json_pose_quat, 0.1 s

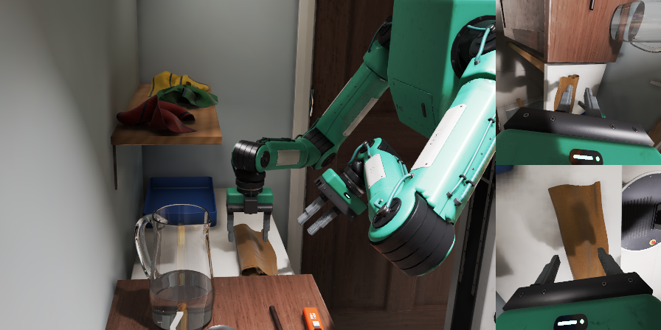R 499 -65 46, 1 0 -100, -100 1 -1, 76. L 386 96 145, 70 -1 -71, 71 1 70, 24. Base. Camera 639 1175 618, -10 -95 -30, -99 10 2
{"right": {"position": [0.499, -0.065, 0.046], "rotation": [0.003, -0.705, 0.709, -0.003], "gripper": 0.076}, "left": {"position": [0.386, 0.096, 0.145], "rotation": [0.273, 0.652, 0.656, 0.266], "gripper": 0.024}, "base": [0.000, 0.000, 0.000]}

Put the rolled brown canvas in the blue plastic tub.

{"right": {"position": [0.502, -0.063, 0.044], "rotation": [-0.001, -0.705, 0.709, -0.001]}, "left": {"position": [0.385, 0.097, 0.148], "rotation": [0.275, 0.650, 0.655, 0.269]}}
